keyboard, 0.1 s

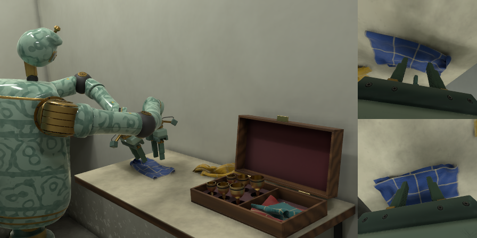R -129 535 1779, 2 100 -1, 53 -2 -85, 44. L -203 529 1747, 30 93 23, -58 -2 82, 45. Base. Camera 586, -2 21 98, 100 8 0

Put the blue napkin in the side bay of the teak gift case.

R> a2 f2 w1 q2 L> d2 f1 s1 q1
